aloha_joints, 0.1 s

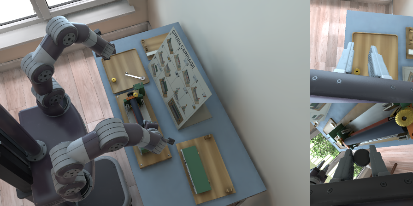R joints -3 14 46 94 68 47 150, 403 -16 168, 1 69 -73, -42 -66 -62, 33. L joints 22 5 40 110 -79 34 -46, 346 435 196, 4 60 -80, 99 -10 -3, 31. Torso joints 714. Base. Camera 270 -590 1474, 14 45 -88, 94 -34 -2
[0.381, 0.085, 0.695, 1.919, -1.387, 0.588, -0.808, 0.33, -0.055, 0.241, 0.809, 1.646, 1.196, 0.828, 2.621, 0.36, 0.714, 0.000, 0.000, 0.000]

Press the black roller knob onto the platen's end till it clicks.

[0.380, 0.086, 0.695, 1.919, -1.387, 0.589, -0.808, 0.33, 0.108, 0.253, 0.786, 1.738, 1.203, 0.850, 2.831, 0.00, 0.714, 0.000, 0.000, 0.000]
